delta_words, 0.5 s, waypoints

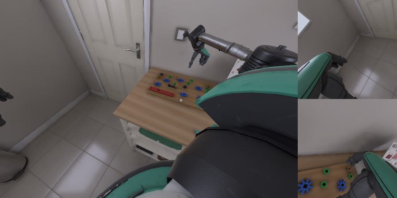R 337 342 647, -1 100 -1, 92 1 38, 88, tips 15 -4 124, 24 98 126, 6 101 125, -10 40 66, -21 39 60. L -435 249 182, 0 100 0, 60 0 -80, 96, tips 15 12 123, 21 -106 124, 4 -106 125, -13 -107 122, -28 -104 102. Base. Head -37 46. Camera 528, 2 74 68, 100 -2 0

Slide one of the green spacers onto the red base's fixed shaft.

R left 1 down 130 away 3 tipaway 0 close 43t500521500i500480500m501477500r500500499l500500500 L right 0 B500500500 E500499
